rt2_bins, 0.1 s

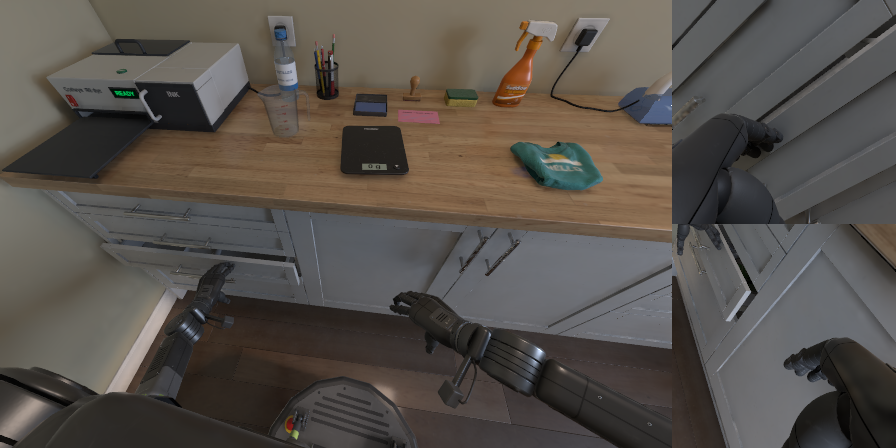R 325 -94 722, 11 14 -98, 63 76 18, 96, tips 15 -12 123, 21 104 125, 4 106 125, -13 107 122, -28 104 103. L 391 485 533, 49 10 -86, -85 -16 -50, 96, tips 15 12 123, 21 -107 124, 4 -107 126, -13 -107 122, -28 -104 102. Base. Head 14 46. Camera 110 20 1324, 61 17 -78, 24 -97 -2

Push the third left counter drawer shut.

0 128 128 128 128 128 128 0 128 128 128 128 128 128 128 128 128 128 128 128 128 128 128 129 128 128 128 128 128 0 128 128 128 128 128 128 128 128 128 128 128 128 128 128 128 128 128 128 128 128
